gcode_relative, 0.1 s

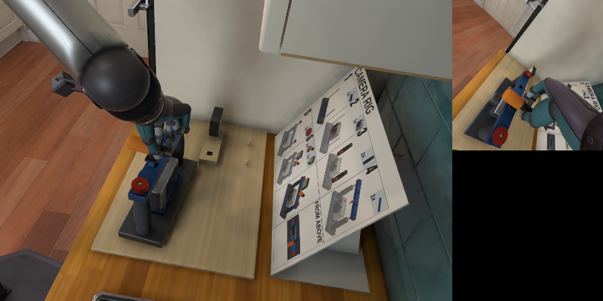R 528 162 196, 10 1 -99, -9 100 0, 13, tips 14 32 124, 23 59 126, 6 60 125, -10 43 56, -22 41 51. Camera 753 -267 643, -18 72 -68, 94 33 10

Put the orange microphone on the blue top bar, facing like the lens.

G91 G1 X0.0 Y-0.4 Z-0.8 A0.0 B0.0 C0.0 S0.0
